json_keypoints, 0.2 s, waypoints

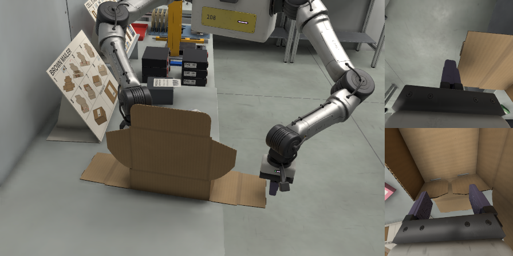R 625 -95 88, 1 0 -100, 98 20 1, 80. L 541 317 21, 0 0 -100, 15 -99 0, 0. Base. Camera 1438 373 762, -80 -29 -53, -37 93 5
{"right": {"points": [624.5, -95.0, 207.6, 576.5, -105.0, 87.3, 674.0, -84.7, 87.9]}, "left": {"points": [540.9, 316.9, 140.6, 542.7, 307.1, 20.6, 539.7, 326.8, 20.6]}, "base": [0.0, 0.0, 0.000]}

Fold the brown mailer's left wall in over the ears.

{"right": {"points": [622.3, -95.3, 199.7, 573.5, -105.5, 79.7, 671.2, -85.2, 79.8]}, "left": {"points": [540.8, 311.4, 128.6, 542.6, 301.5, 8.5, 539.3, 321.7, 8.6]}, "base": [-0.1, 0.0, 0.000]}
